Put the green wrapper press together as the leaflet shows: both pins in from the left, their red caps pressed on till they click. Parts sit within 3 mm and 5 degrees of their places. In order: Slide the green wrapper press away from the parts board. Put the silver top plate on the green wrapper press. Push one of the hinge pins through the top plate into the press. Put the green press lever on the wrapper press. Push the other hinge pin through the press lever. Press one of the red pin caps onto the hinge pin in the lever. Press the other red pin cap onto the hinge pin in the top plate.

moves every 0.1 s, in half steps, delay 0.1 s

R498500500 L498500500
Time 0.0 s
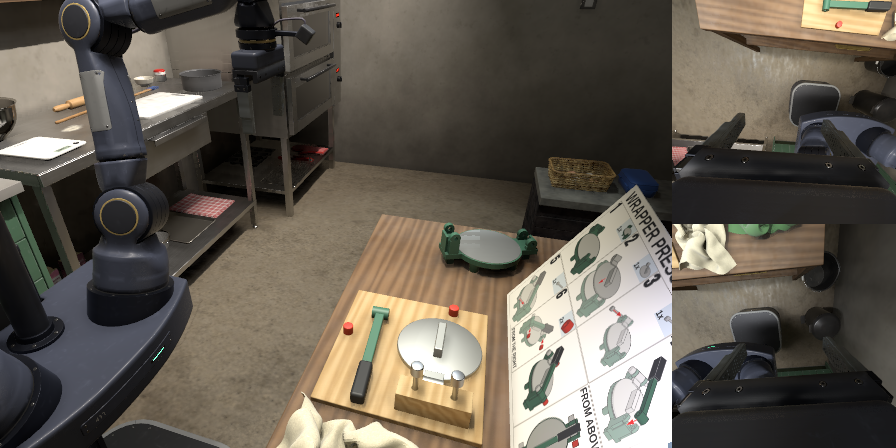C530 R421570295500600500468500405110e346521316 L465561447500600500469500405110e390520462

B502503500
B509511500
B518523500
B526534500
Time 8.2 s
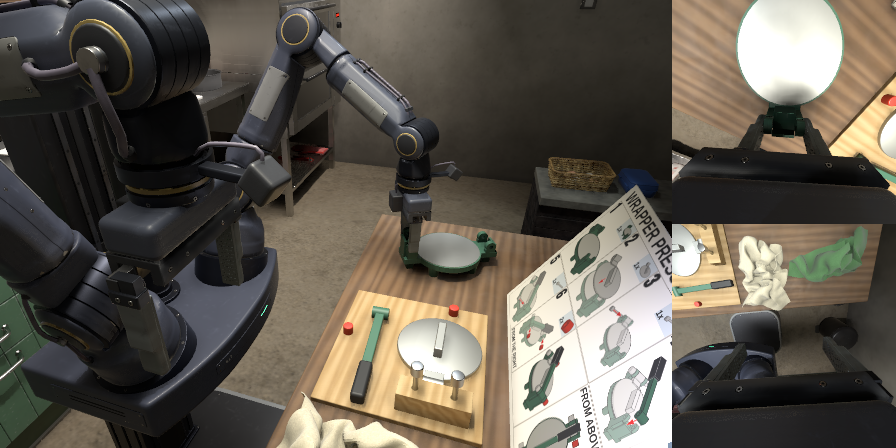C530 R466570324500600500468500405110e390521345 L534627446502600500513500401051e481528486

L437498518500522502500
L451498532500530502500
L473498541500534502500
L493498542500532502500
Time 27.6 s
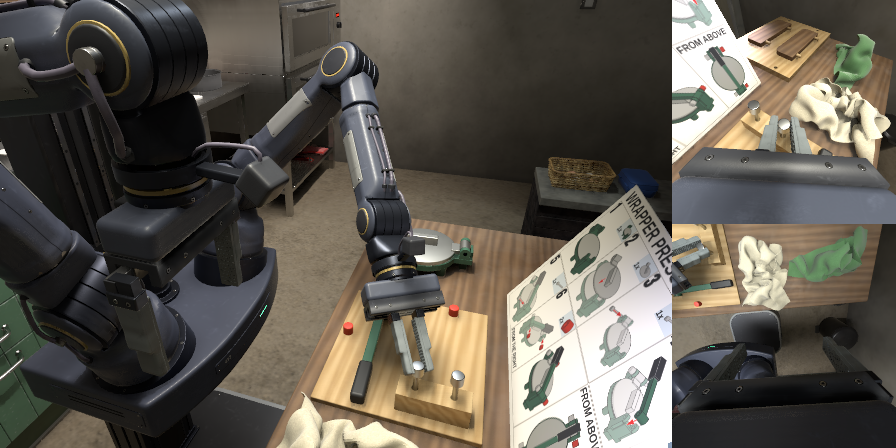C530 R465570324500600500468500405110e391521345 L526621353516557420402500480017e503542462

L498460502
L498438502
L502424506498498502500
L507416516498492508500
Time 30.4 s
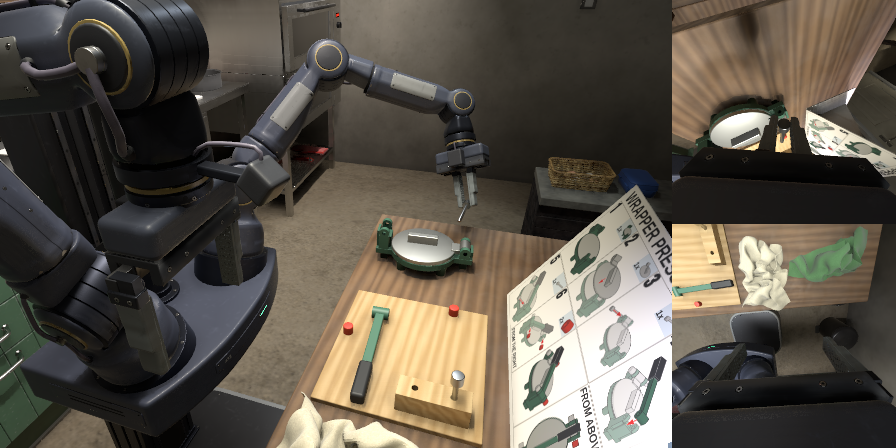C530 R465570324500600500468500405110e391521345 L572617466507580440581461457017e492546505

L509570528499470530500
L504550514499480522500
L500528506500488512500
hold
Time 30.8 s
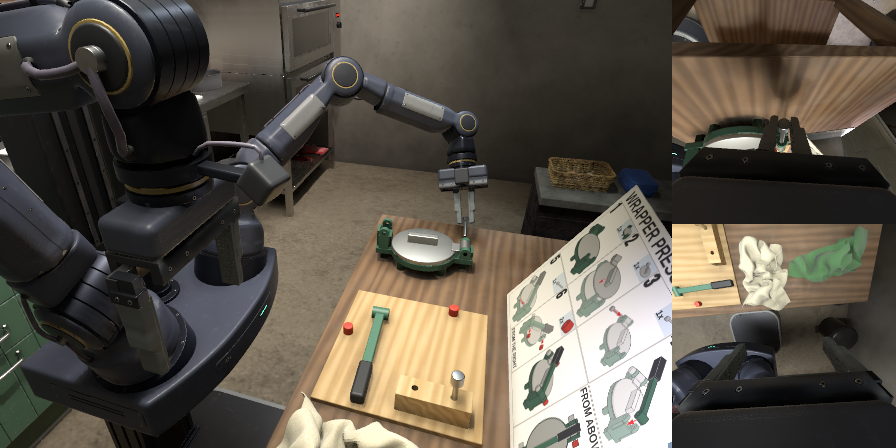C530 R465570324500600500468500405110e390521345 L574631472502580440594479474017e500554506

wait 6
L498498498
hold
hold
hold
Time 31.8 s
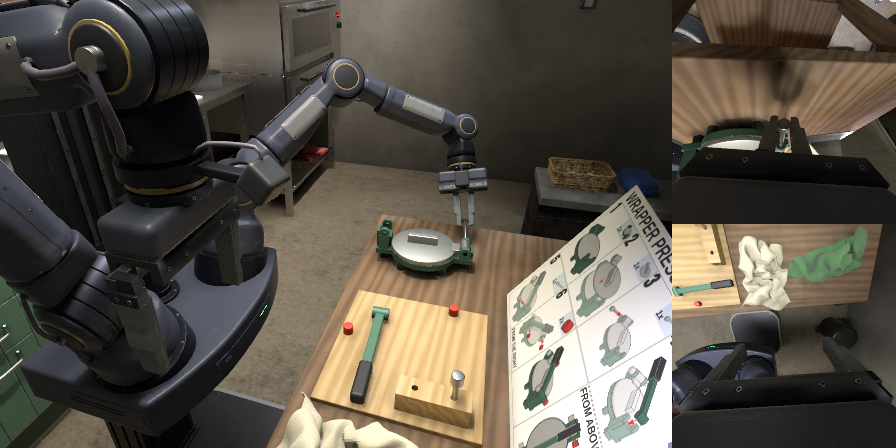C530 R465570324500600500468500405110e391521345 L574632472502580440595479475017e500555506

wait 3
L496496496
L496496494
L496496490498502500500
L494496486
L493498480500502500500
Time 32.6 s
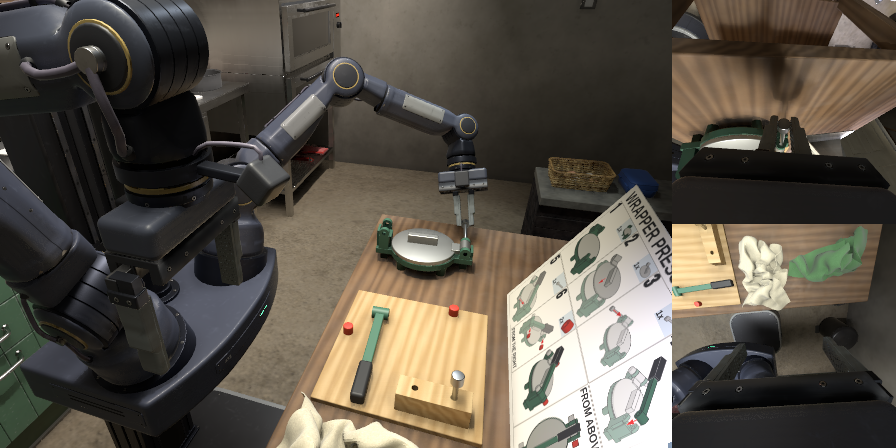C530 R465570324500600500468500405110e391521345 L574631471502580440595479475017e500555505

L491496474
L491498470
L489498466
L487498462
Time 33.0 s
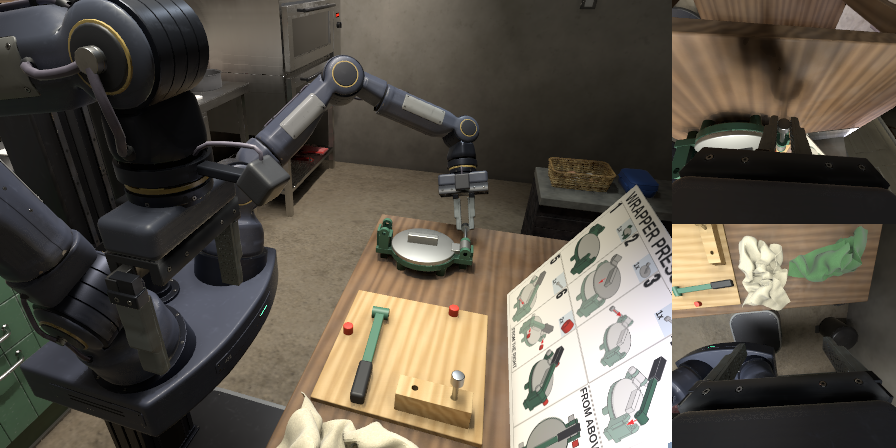C530 R465570324500600500468500405110e391521345 L573631466501580440594479474017e500553504

L487496460
L487496460
L487498462
L489498468
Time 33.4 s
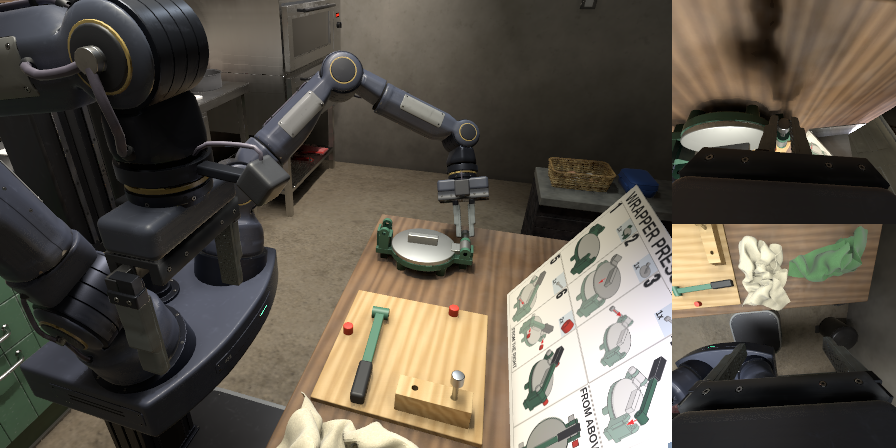C530 R465570324500600500468500405110e391521345 L571631458501580440594479474017e500551502

L493498480
L494498490
hold
hold
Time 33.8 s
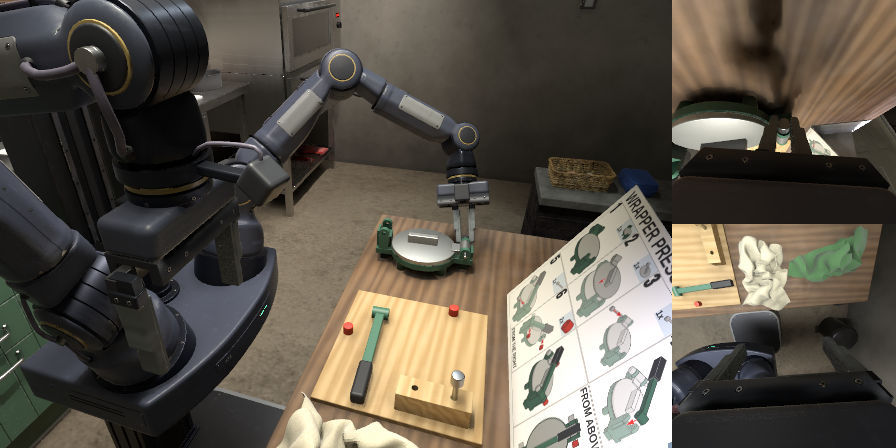C530 R465570324500600500468500405110e391521345 L569631453501580440594479474017e499550500

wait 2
L498498498498502500510
hold
L496498498500500500500
hold
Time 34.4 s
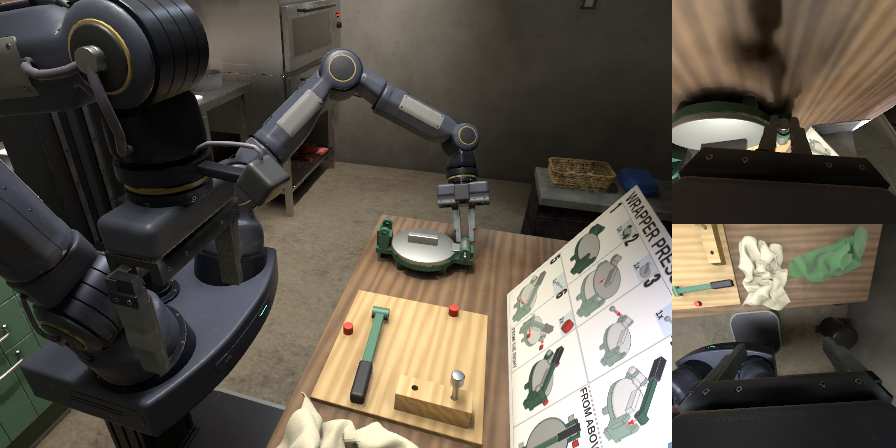C530 R465570324500600500468500405110e391521345 L569631453501580439594479474017e500550501

hold
hold
L500494504
L500484510e496502508
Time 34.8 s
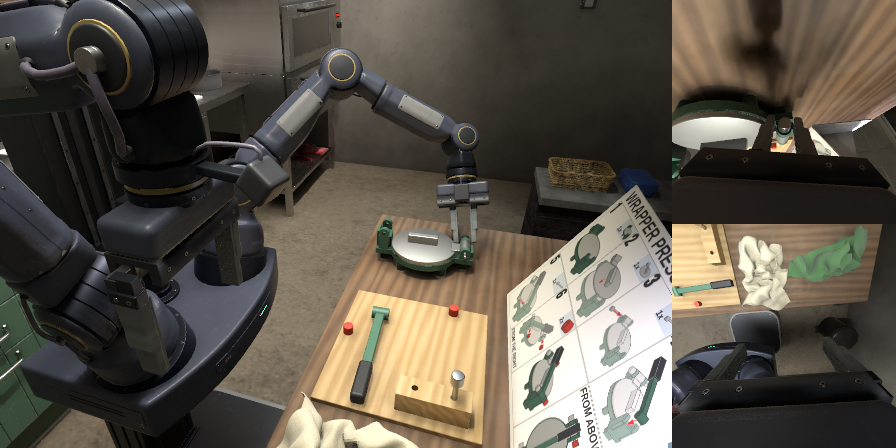C530 R465570324500600500468500405110e390521345 L569631453501580440594479474027e499550500

L495470518500502498500
L493456524500508498500
L486446513500520494519
L476446493500532490500
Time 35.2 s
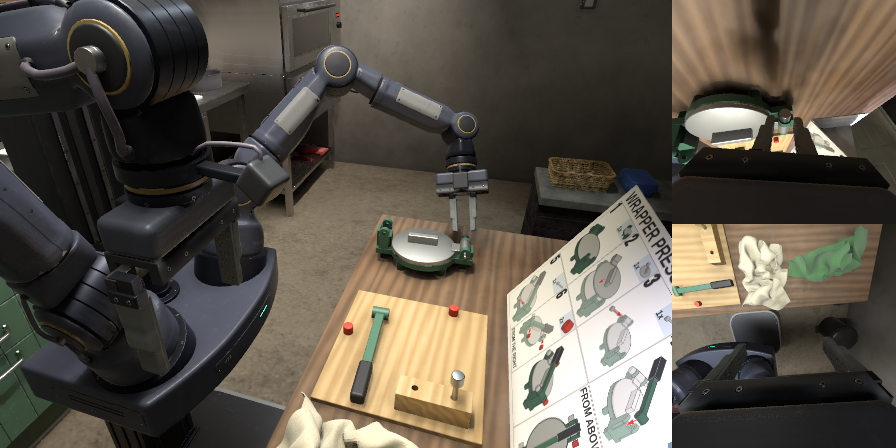C530 R465570324500600500468500405110e391521345 L569624456499580440593478470027e497548502

L467454473500544486500
L461464459501550482500
L458470448501556480500
L456476446501556482500
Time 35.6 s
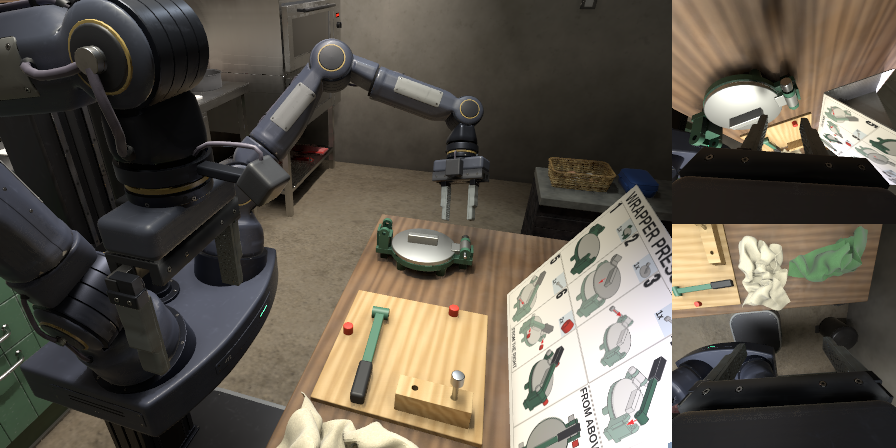C530 R465570324500600500468500405110e391521345 L562615450489581442575469442046e495545500

L456480446501556482500
L454482444501558482500
L454486444501556482500
L454488444501556482500
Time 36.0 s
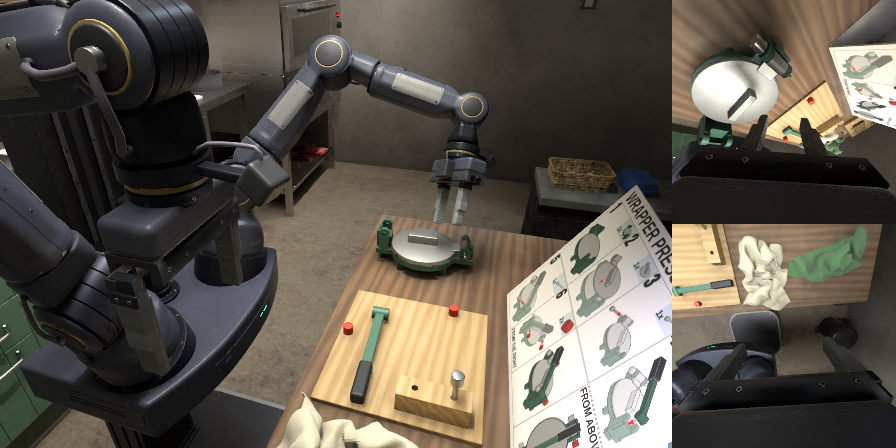C530 R465570324500600500468500405110e391521345 L553612439477583450541461417046e495543496

L456492446501556480500
L454494444501558480500e509498482
L456496446501554482500
L458498448501554482500
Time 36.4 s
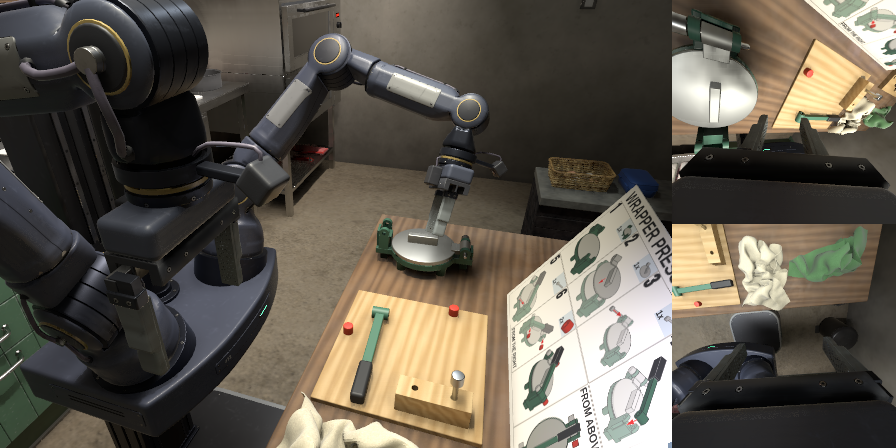C530 R465570324500600500468500405110e391521345 L543610427471587461499459409046e496542492

L456498444501558480500
L456500444501556482500
L458502444501556482500
L460504449501554482500
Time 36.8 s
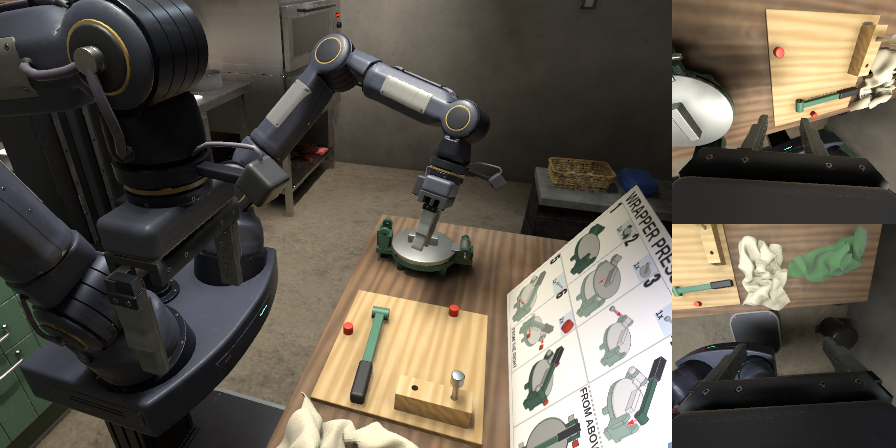C530 R465570324500600500468500405110e391521345 L535611415470592474457463418046e498541486

L460506447501556480500
L460508445501558480500
L460510447501556482500e517508461
L462512447501556482500e515510459
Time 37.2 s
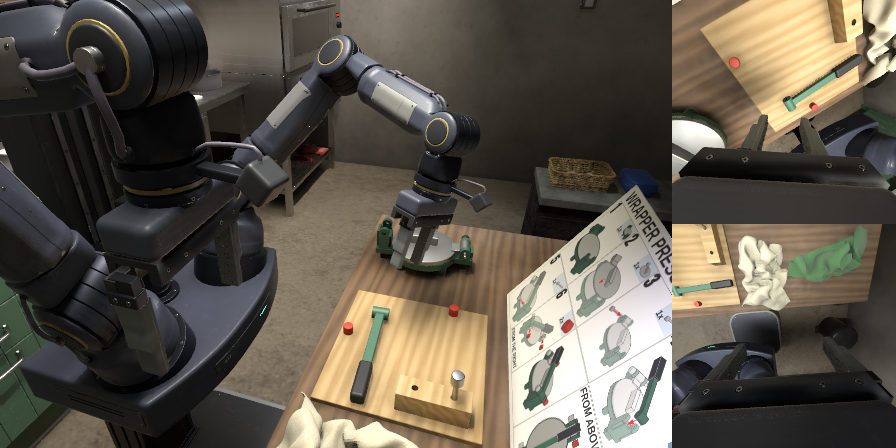C530 R465570324500600500468500405110e391521345 L527612404475596486423472443046e501541478

L462516447501556480500e514508454
L464516447501554480500
L462520445501556480500
L464524449501556482500
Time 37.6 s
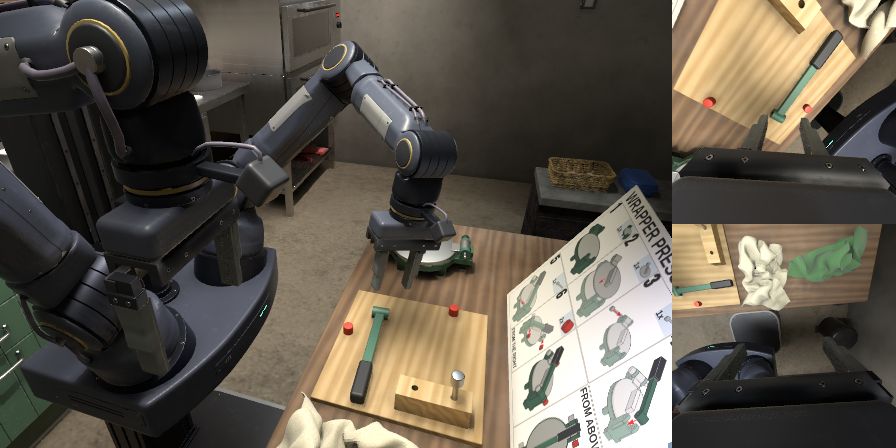C530 R465570324500600500468500405110e391521345 L519616392485599496404484478046e504543469

L466528451501556482500
L472530457499550484500
L477528465498540486500
L485520477500528490500
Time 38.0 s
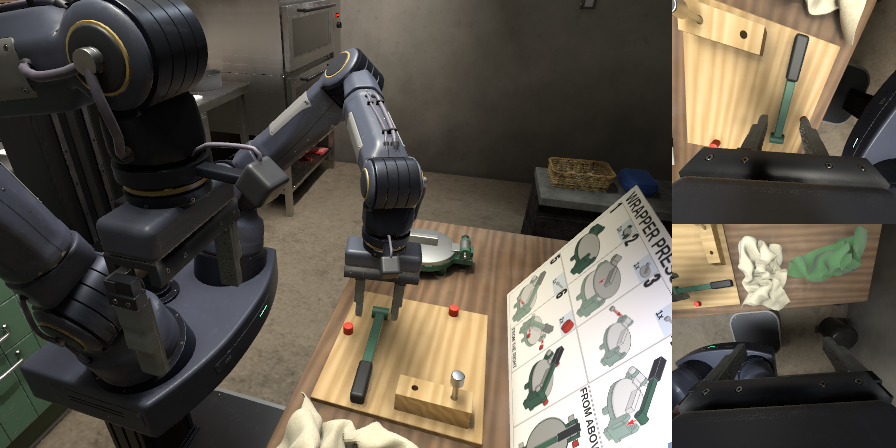C530 R465570324500600500468500405110e391521345 L513622382496600500401496517046e505544459

L492512490500516494500
L496504498
hold
hold
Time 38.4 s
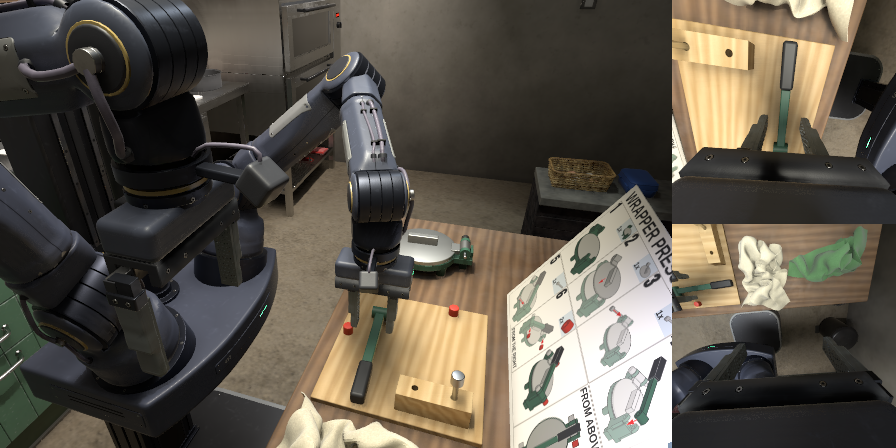C530 R465570324500600500468500405110e391521345 L511625380500600500404500526046e506545455

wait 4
L500500504
hold
hold
hold
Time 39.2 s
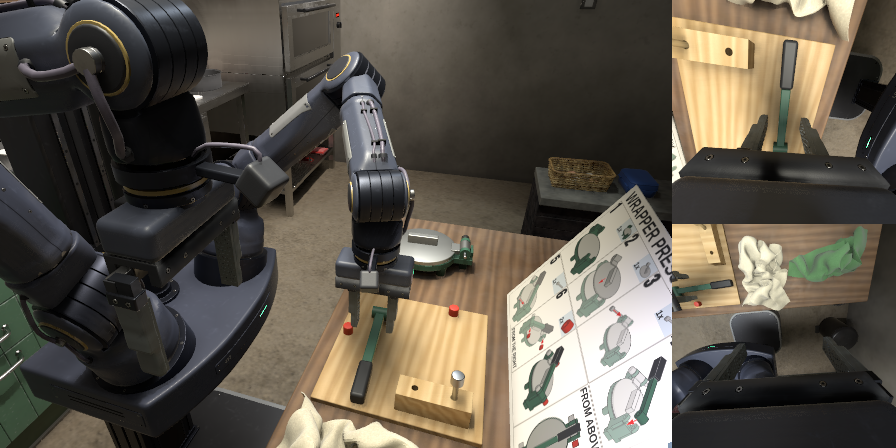C530 R465570324500600500468500405110e391521345 L511625380500600500403500526046e506545455

L500506502
L500516502
L498532502500502500500e514516498
L498542502
L498542504
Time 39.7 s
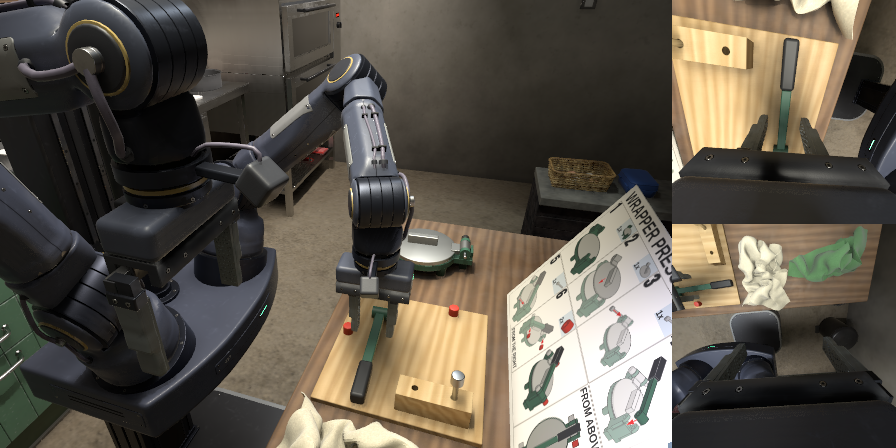C530 R465570324500600500468500405110e391521345 L511628380500600500404500527046e507547455

L498538504
L500528502
L500518502
L498508502
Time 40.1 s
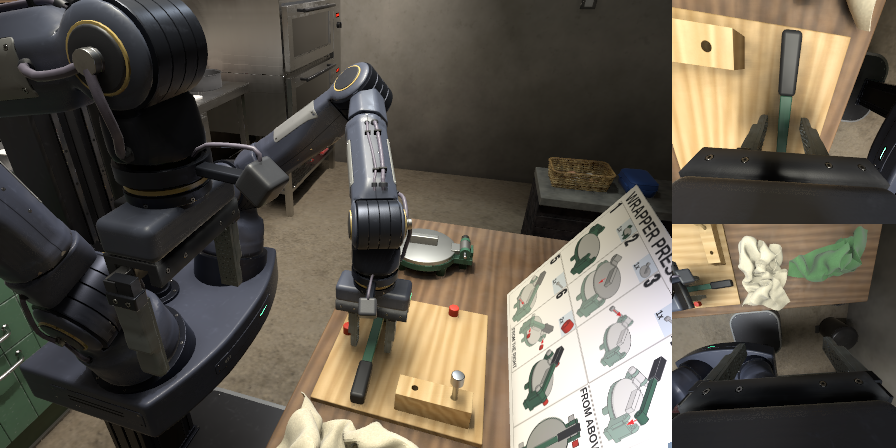C530 R465570324500600500468500405110e390521345 L512636380500600500404500527046e509550453

hold
hold
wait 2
L500498500498500500460
L500498500498500500460
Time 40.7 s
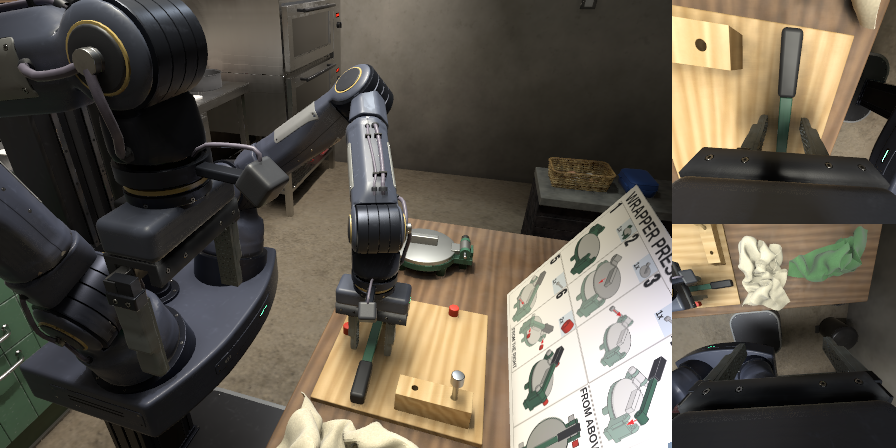C530 R465570324500600500468500405110e390521345 L511638380500600500404500527046e509550453

L498498502500500500460
hold
L498500502500500500468
L500500502
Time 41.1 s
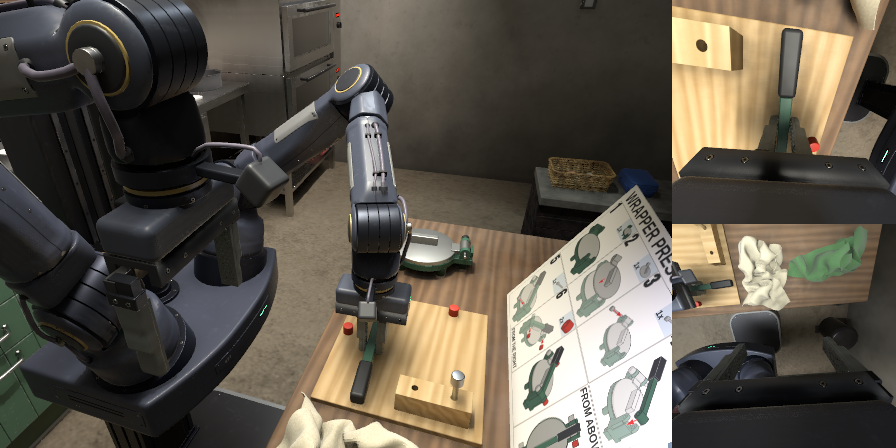C530 R465570324500600500468500405110e391521345 L511638380500600500404500527016e509550453

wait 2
L500494502
L500484502
L502464508500492498500
L507442520500484498500
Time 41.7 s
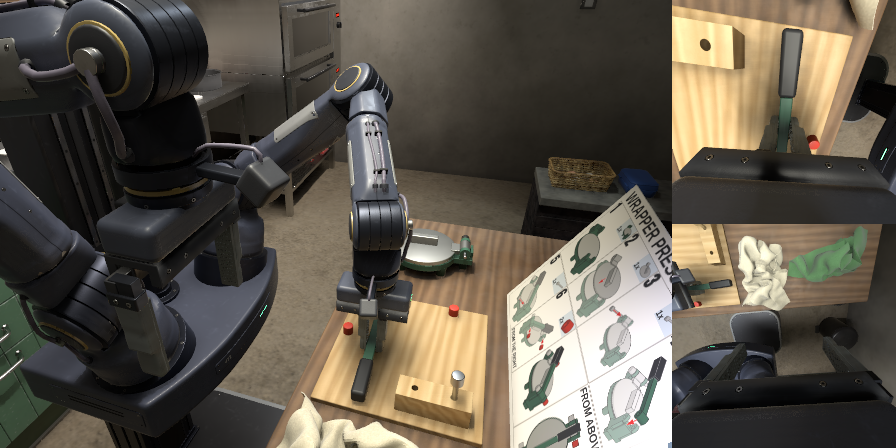C530 R465570324500600500468500405110e391521345 L512636381500600500404500527016e509550454

L517426539502472496500
L526426557502458496500e468460551
L533434571502448494500e466462559
L539440583504444494500
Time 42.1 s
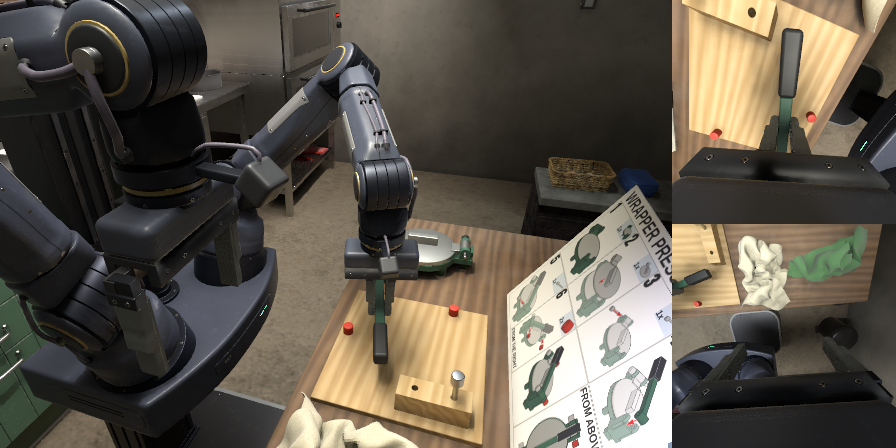C530 R465570324500600500468500405110e390521345 L516622389502600502400502503016e504542461

L541448590504442494500
L543458592504444494500
L545466596504444494500
L545470598504442494500
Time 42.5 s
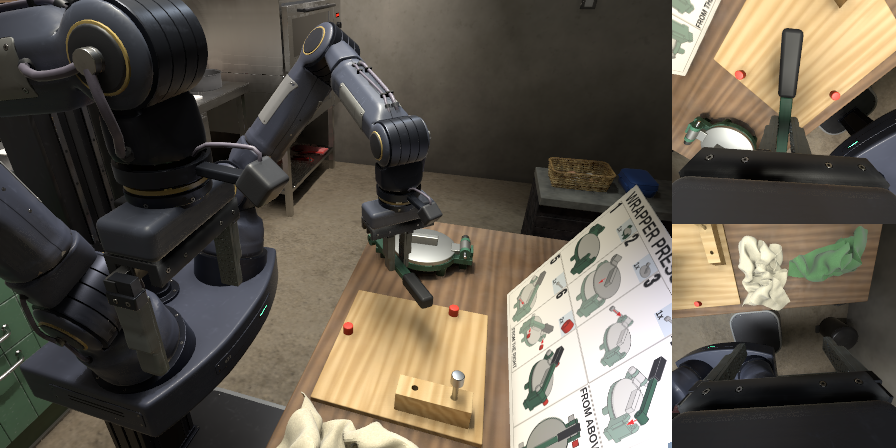C530 R465570324500600500468500405110e391521345 L525612408505600506408507462016e495535473

L545478596504444492500
L547484598504444492500
L546492602504442492500
L545502600502442494500e483498529
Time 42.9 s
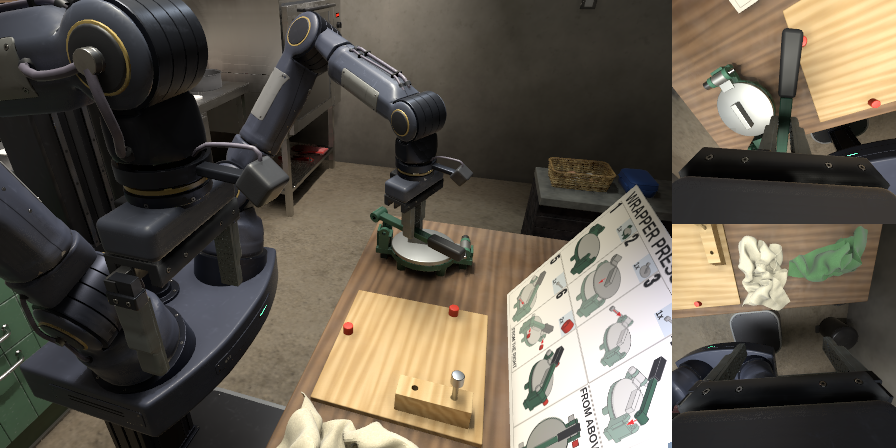C530 R465570324500600500468500405110e391521345 L535608429506599511432512428016e487530482

L541512593502446494500e493504524
L537524583504450494500
L528526565504458494500
L519520543502472496500
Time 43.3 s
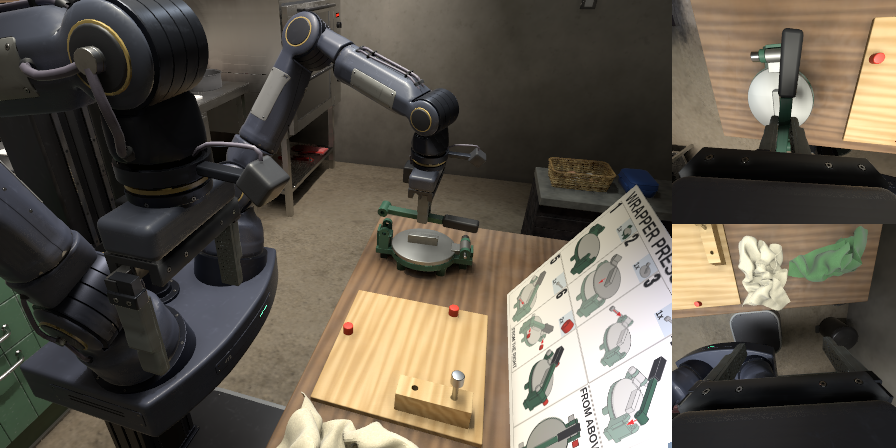C530 R465570324500600500468500405110e391521345 L544612447504599516465516408016e484531487

L509512522500486496500
L502504508500494498500
hold
hold
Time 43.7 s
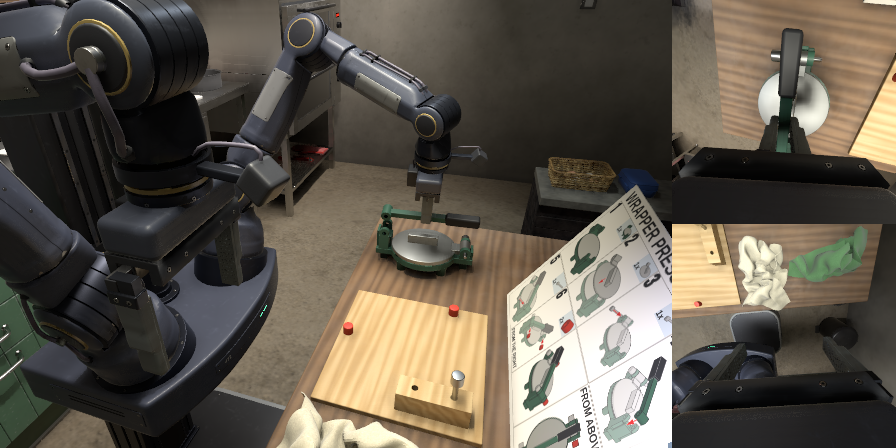C530 R465570324500600500468500405110e391521345 L546615452504599517475517405016e485531487

hold
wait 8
L498500498
L498502498
L498508500500500498500
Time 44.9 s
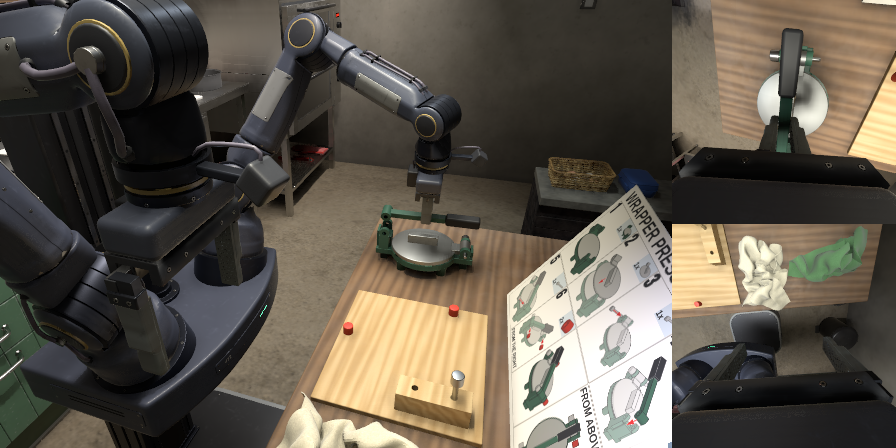C530 R465570324500600500468500405110e391521345 L545615451504599517474517405016e485531487

L496512502
L496510502
L498506500
L500504500
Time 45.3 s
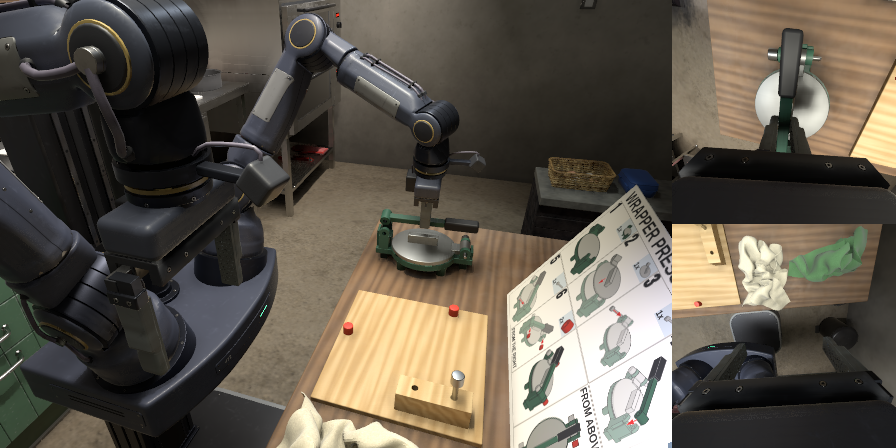C530 R465570324500600500468500405110e391521345 L545618451505598517475517405016e485531487

L498504500
L496500496
L496498494
L496498494
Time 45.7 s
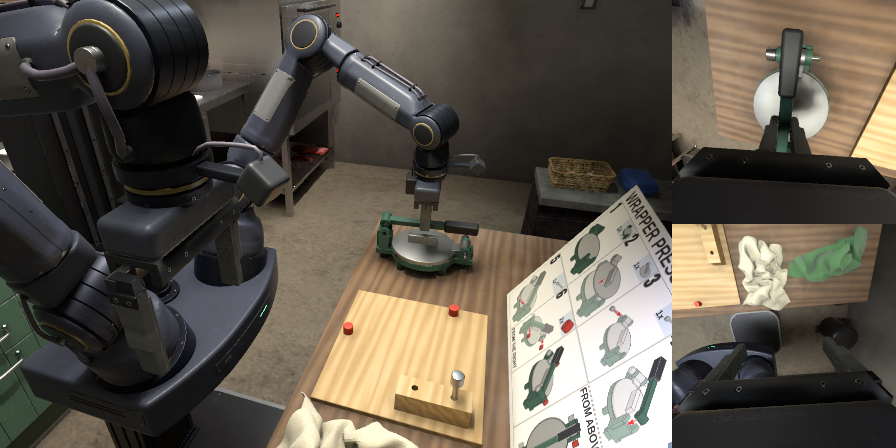C530 R465570324500600500468500405110e391521345 L545619451505598517475517405016e486532487

L498502498
L498504498496500500500
L498506500490500502500
L498508500484498503500
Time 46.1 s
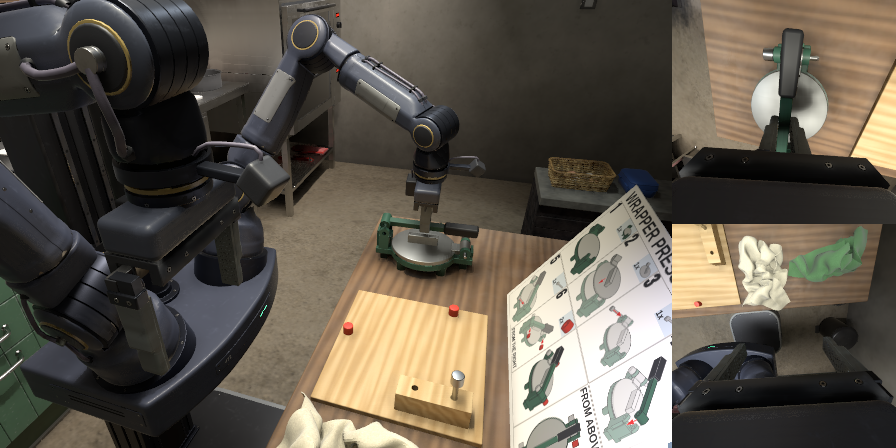C530 R465570324500600500468500405110e391521345 L545620450504599515473516405016e487532487

L498512500480498503500
L498512500482498503500
L498512500486498504500
L498508500492500502500
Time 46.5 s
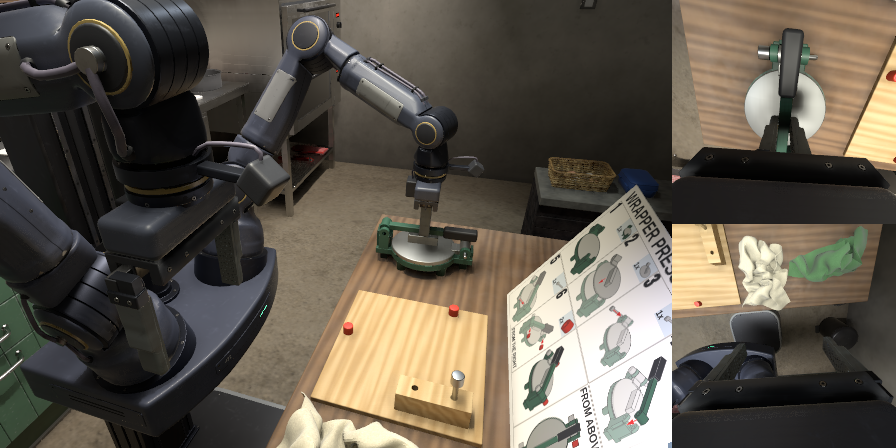C530 R465570324500600500468500405110e391521345 L545623451501600503474503404016e486533490

L498506500
hold
hold
hold
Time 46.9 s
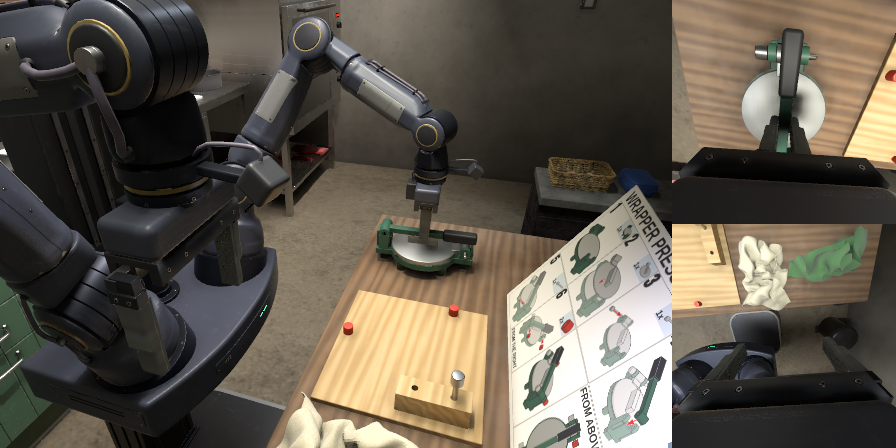C530 R465570324500600500468500405110e391521345 L545624450500600501474501404016e486533491

hold
hold
L498498500500500500520
hold
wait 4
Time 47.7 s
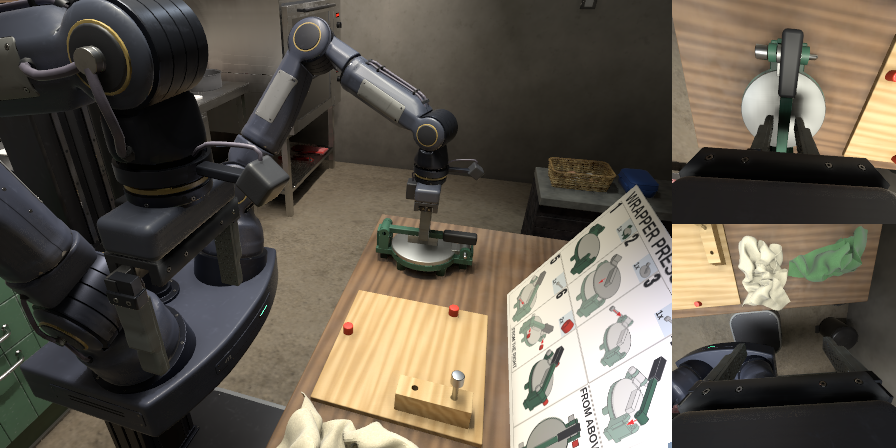C530 R465570324500600500468500405110e391521345 L545624450500600501474501404036e486533491

L498494502
L498482502
L498466494498502498500
L497450482494506496500
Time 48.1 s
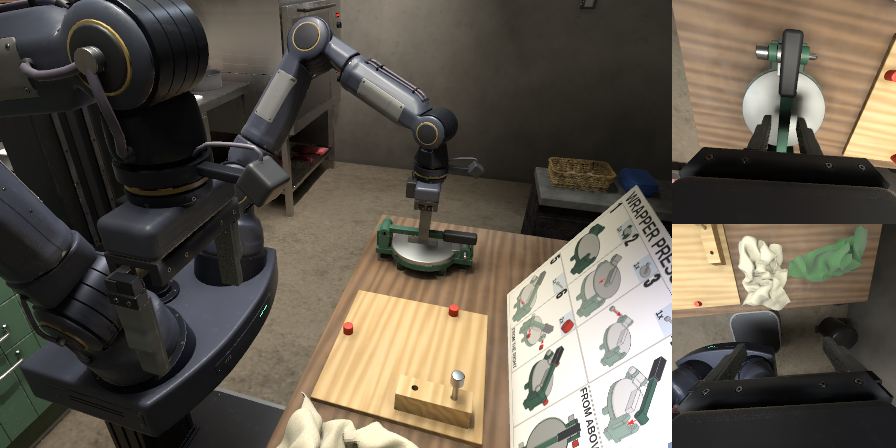C530 R465570324500600500468500405110e391521345 L545623451500600501474501404036e486533491

L495446460490512492510
L494456432485522485500
L493470406479530479500
L492480390475534477500e498500502
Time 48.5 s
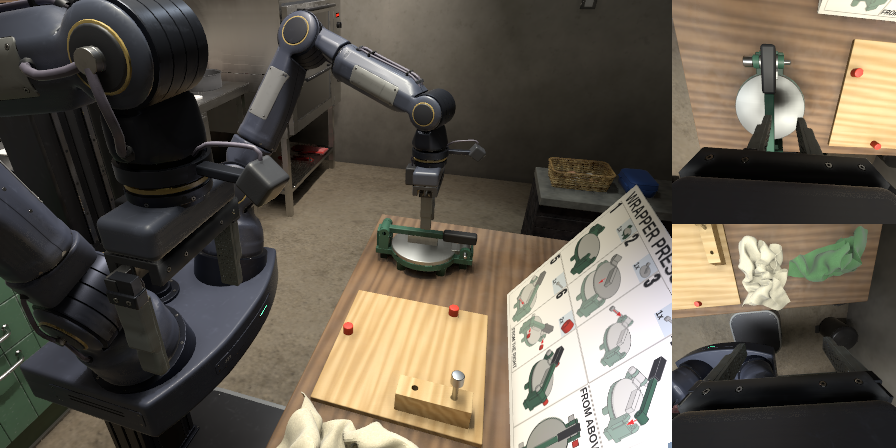C530 R465570324500600500468500405110e391521345 L545613442506600493465496407036e481530491

L490488382473538475500
L488492378471540473500
L488494376469540473500
L486496375471538473500
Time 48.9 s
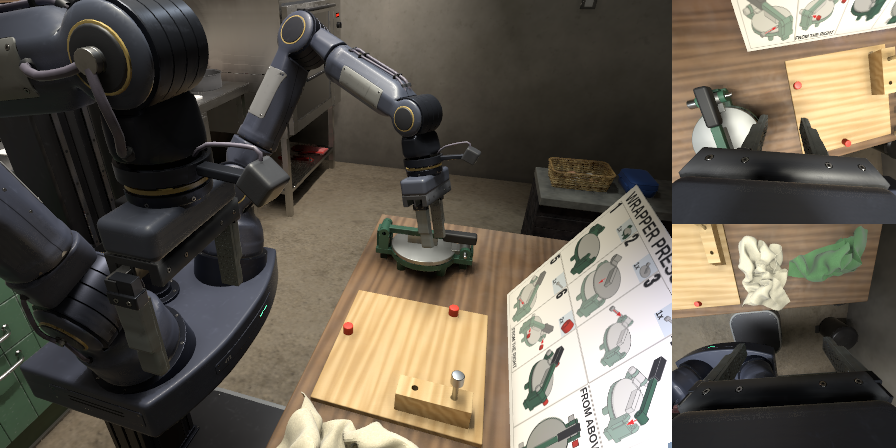C530 R465570324500600500468500405110e391521345 L543610418519594471440488421046e482531490

L486500377471538475500
L486500377471540475500
L486504377469540473500
L484506379469538473500
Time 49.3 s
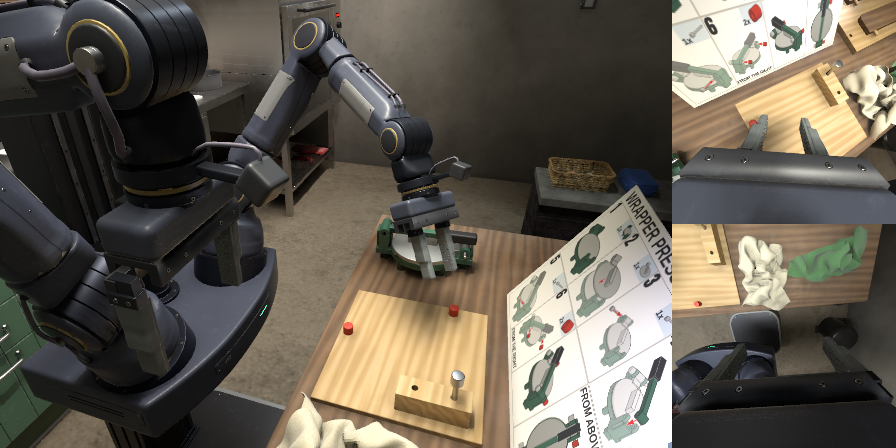C530 R465570324500600500468500405110e391521345 L541610392524581447418487444046e490535486

L484508383471538475500e569552468
L484510389473536475500e571560465
L487510411479528479500
L490506442485520485500
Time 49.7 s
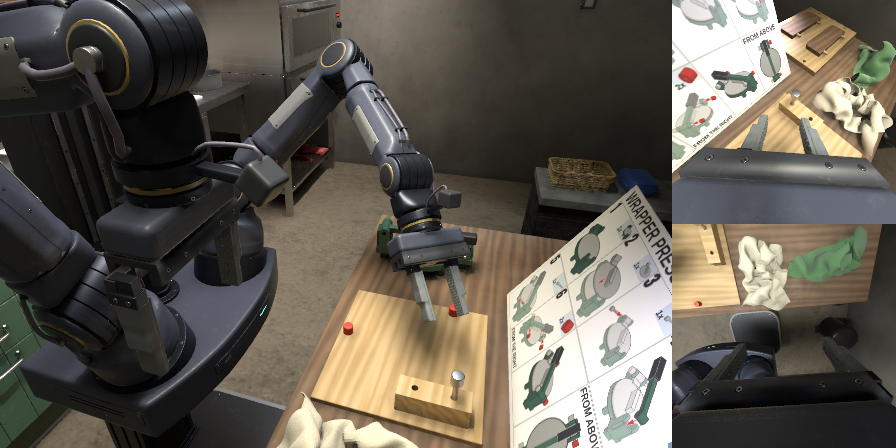C530 R465570324500600500468500405110e391521345 L538612367520564426405495470046e504544479

L493504468490512492500
L498502490
L498500498
hold
